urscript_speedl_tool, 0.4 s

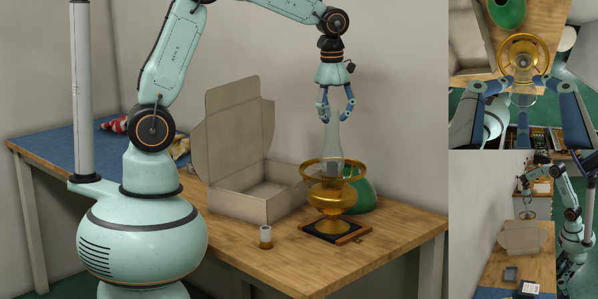R 266 472 1686, 0 100 0, 28 0 -96, 36, tips 0 -26 146, 22 13 146, -23 12 146. Base. Camera 1592, -2 31 95, 100 5 0

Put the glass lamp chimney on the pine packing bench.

speedl(in_tool([0.004, 0.000, -0.114, 0.00, 0.00, 0.01]), a=5)
rq_move(218)
set_thumb([0.000, 0.000, 0.000])
set_index([0.000, 0.000, 0.000])
set_middle([0.000, 0.000, 0.000])
set_base([0.000, 0.000, 0.000])
